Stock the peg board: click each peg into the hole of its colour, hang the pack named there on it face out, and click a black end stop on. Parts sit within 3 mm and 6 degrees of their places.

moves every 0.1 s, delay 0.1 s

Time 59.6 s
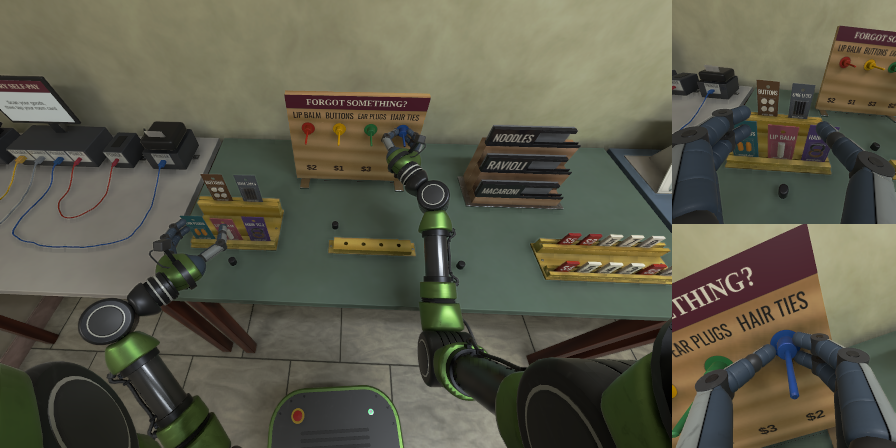C554 R546623416510502600596526490019t500482643i512518646m488519646e555652277 L424630339503517598600500497069t500543646i512457647m488457647e456656226 E497554

R503496486498499499500t500497501i500503500m500502500 Lt500484497i500513498m500513498
R506491480495498499500t500497501 Lt500498500i500502500m500502500
R511486472492497498500t500497501 Lt500502500
R517482466489497498500t500498501
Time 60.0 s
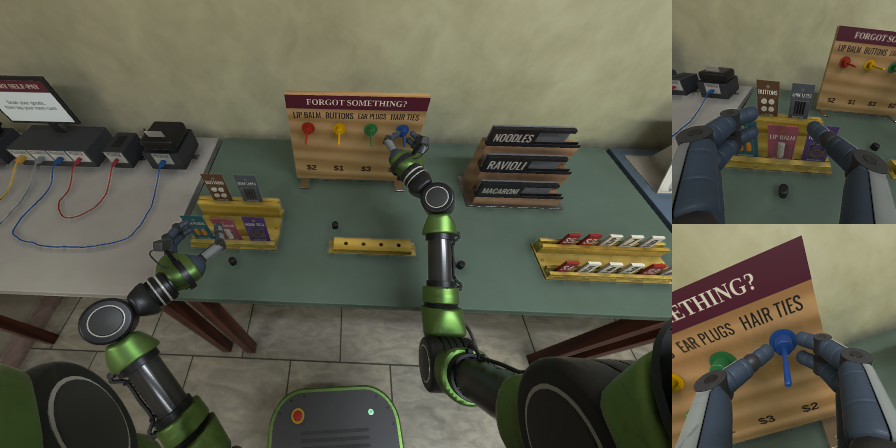C554 R547622413509504600596525491024t500480644i512521646m488520646e556653274 L424630339503517598600500497053t500534645i512464646m488464646e456656226 E497554

R522481461486496497500t500498501 Li500498500m500498500
R526483459483496496500 L501500499
R528488459482496496500 L503502502
R529494459482496496500 L508505505501501500500
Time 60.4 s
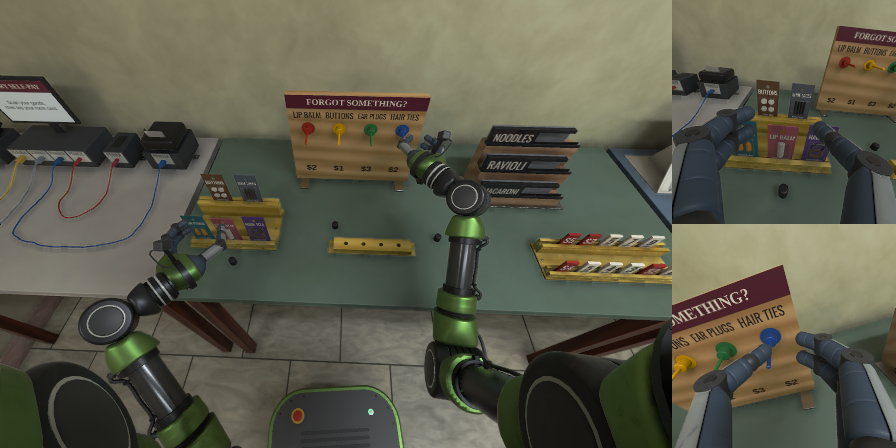C554 R554616399504522598598520492026t500478645i512521646m488521646e558654271 L424631340503517598600500497063t500541646i512460647m488460647e456656226 E497554

R530499459482496496500 L515511511502501500500
R532504460482496495500 L523516516504502500500
R534507460481496495500 L531522519506501499500
R536510461481496495500 L536526518507501499500
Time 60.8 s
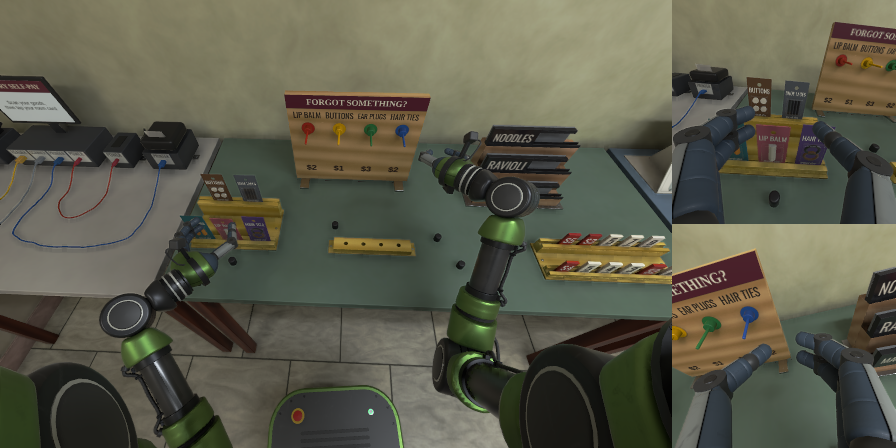C554 R565616385501542591599513493026t500478645i512521646m488521646e562654272 L430634344505514599600500495064t500541646i512460647m488460647e456656224 E497554

R537512462481497495500 L536530515507500499500
R537514463481497494500 L533531511507500500500
R534513467483497495500 L526527508506499500500
R530512472485497495500 L518521506505499500500
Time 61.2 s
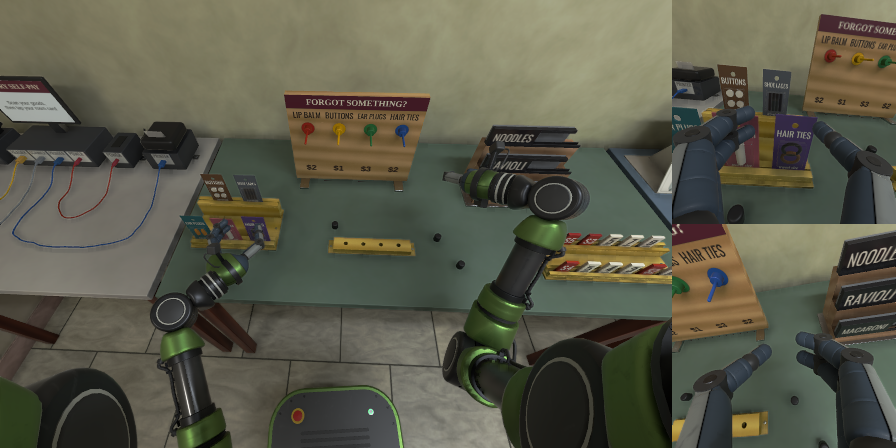C554 R580620372503561579600505493026t500478645i512521646m488521646e569651274 L443643352506506600600500494064t500541646i512460647m488460647e454653219 E497554

R523509480489498496500 L510513504
R515505487492499497500 L504506503
R507502493
hold
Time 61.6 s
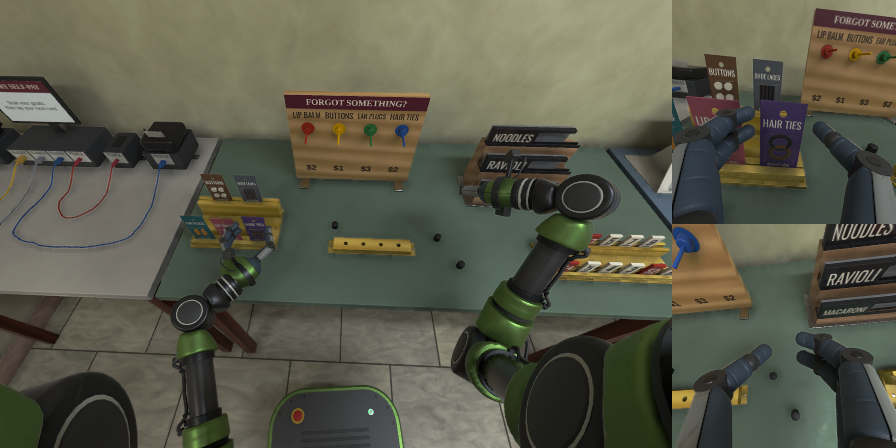C554 R587624365504570571600500495026t500478645i512521646m488521646e573650276 L447648354505502600600500495064t500541646i512460647m488460647e452653217 E497554

hold
R500499499
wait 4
R498499499
hold
hold
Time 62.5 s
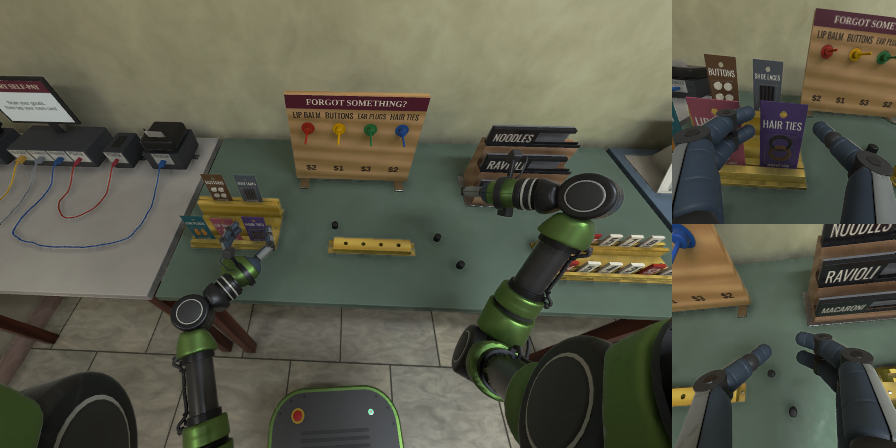C554 R588624365504571570600500495026t500478645i512521646m488521646e574649276 L447648354506503600600500494064t500541646i512460647m488460647e452653217 E497554

hold
L500499502
L500499505
L500499509
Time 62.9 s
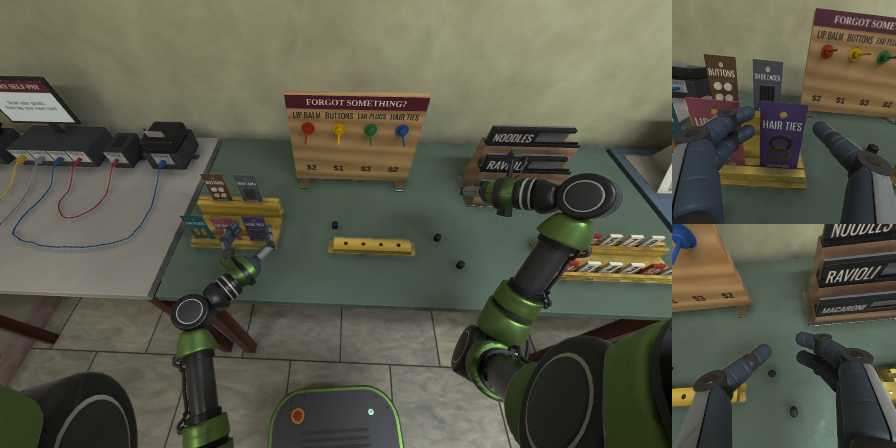C554 R588624365504571571600500495026t500478645i512521646m488521646e574649276 L447647355506503600600500494064t500541646i512460647m488460647e452653217 E497554

L500499511
L500499510
L500500508
L500500504
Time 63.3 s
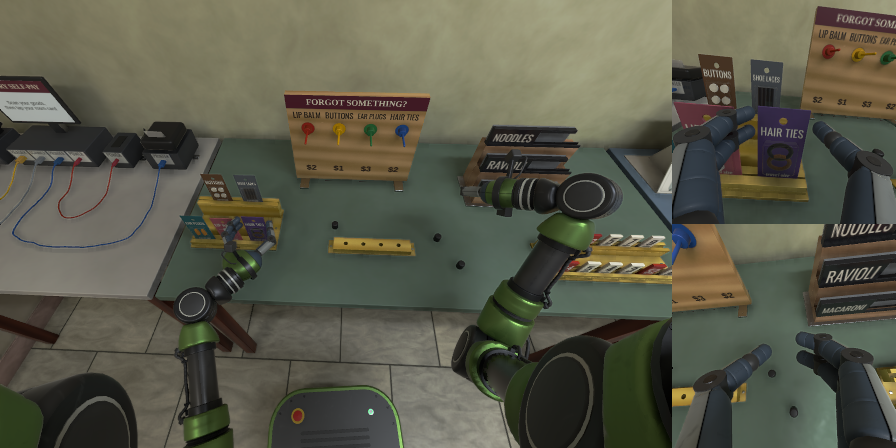C554 R588624365504571570600500495026t500478645i512521646m488521646e574649276 L447647358506503600600500494064t500541646i512460647m488460647e450654221 E497554

hold
hold
Lt500496500i500504500m500504500
Lt500488500i500512500m500512500
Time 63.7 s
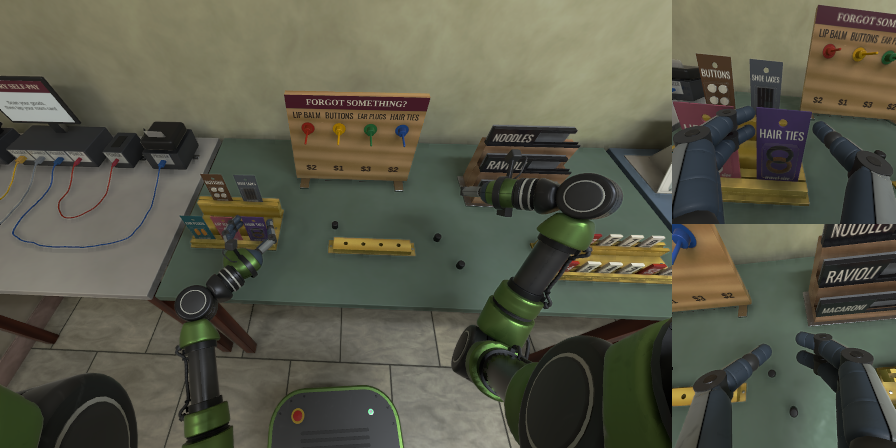C554 R588624364504571571600500495026t500478645i512521646m488521646e574649276 L447647359506503600600500494063t500541646i512460647m488460647e450654222 E497554

Lt500488500i500512500m500512500
Lt500499500i500501500m500501500
Lt500497499i500501499m500501499
Lt500496499
Lt500494499i500505499m500505499
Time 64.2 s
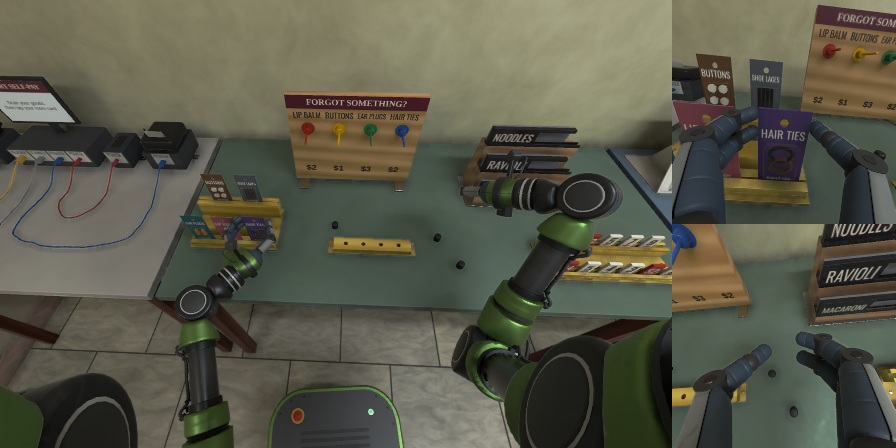C554 R588624365504571570600500495026t500478645i512521646m488521646e574649276 L447647359506503600600500494055t500537646i512465647m488465647e450654222 E497554

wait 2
L500497499
L500493499
L502486499
L505478500
L513470501501500500500
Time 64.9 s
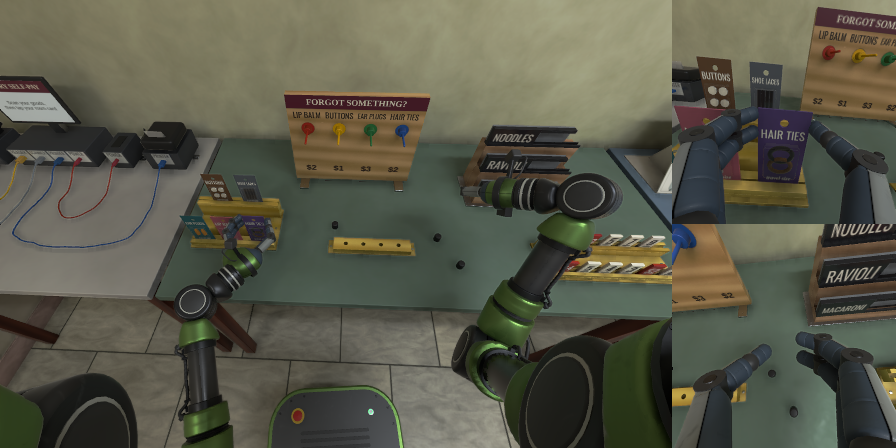C554 R588624365504571570600500495026t500478645i512521646m488521646e574649276 L448646359506503600600500494053t500536646i512465647m488465647e450654222 E497554

L523466502
L535466503
L545468504
L553473505
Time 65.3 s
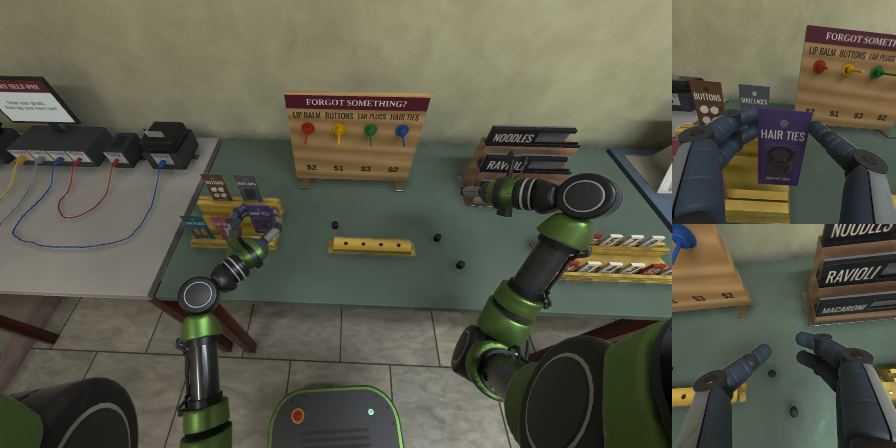C554 R588624365504571571600500495026t500478645i512521646m488521646e574649276 L455635360505502600600500495053t500536646i512465647m488465647e447655223 E497554

L558478505
L561484506
L562488506501501500500
L564491508
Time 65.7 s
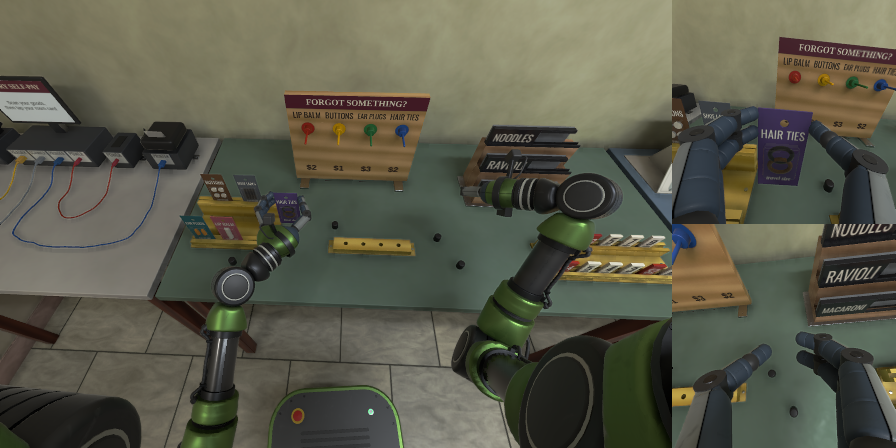C554 R588624365504571570600500495026t500478645i512521646m488521646e574649276 L471628362505502600600500495053t500536646i512465647m488465647e442655227 E497554

L564493509
L565494510
L565495511501500499500
L564497513
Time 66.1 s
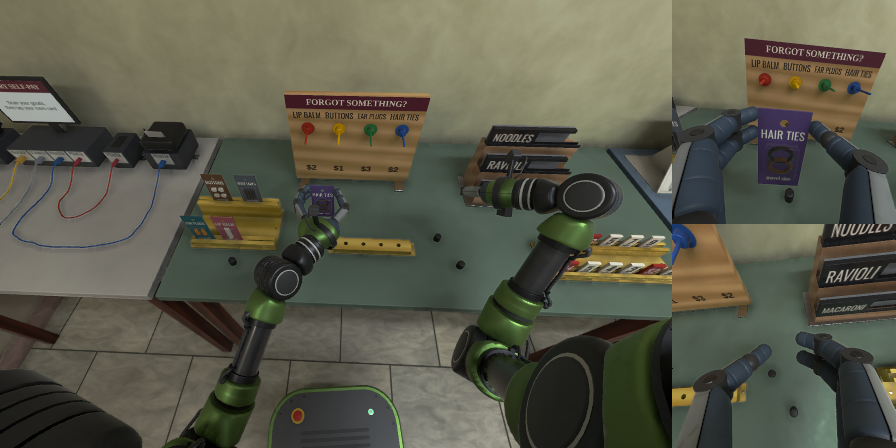C554 R588624365504571570600500495026t500478645i512521646m488521646e574649276 L496625365505501600600500495053t500536646i512465647m488465647e442656238 E497554

L563498514
L562499516
L560499518
L558500522501501500500
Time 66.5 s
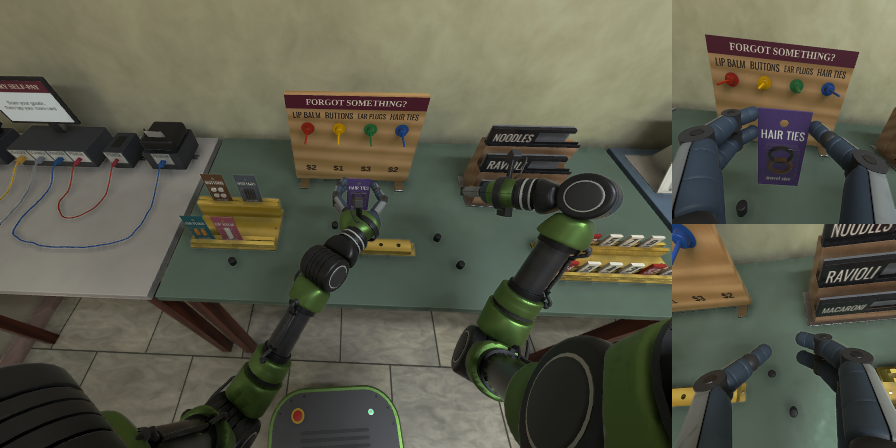C554 R588624364504571570600500495026t500478645i512521646m488521646e573649276 L518624370505500600600499495053t500536646i512465647m488465647e451656251 E497554

L555500527
L549500531
L542499533
L531499530
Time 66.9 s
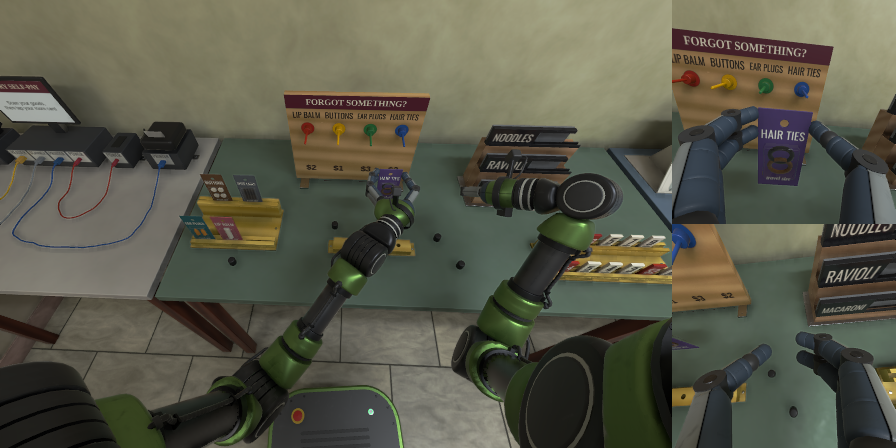C554 R587624364504571570600500495026t500478645i512521646m488521646e573649276 L538624379505499600600499495053t500536646i512465647m488465647e463652263 E497554

L521499525
L511499516
L504499509
hold
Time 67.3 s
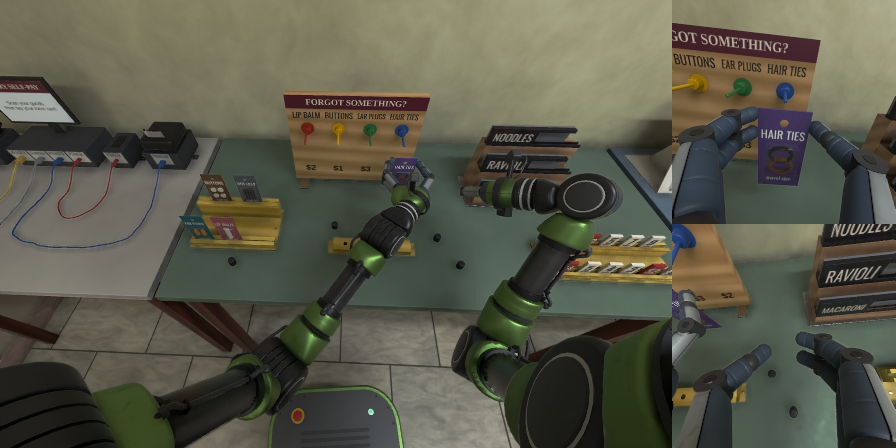C554 R587624364504571570600500495026t500478645i512521646m488521646e573649276 L547624389505500600600499495053t500536646i512465647m488465647e471647271 E497554

hold
hold
hold
hold
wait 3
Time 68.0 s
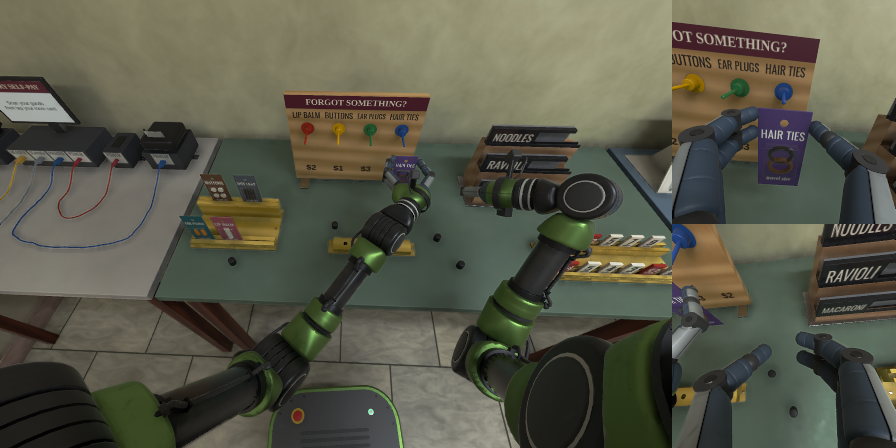C554 R587624364504571570600500495026t500478645i512521646m488521646e573649276 L548624390506500600600499494053t500536646i512465647m488465647e471647272 E497554

L498499499
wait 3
L499498501
L499498505
L499497512
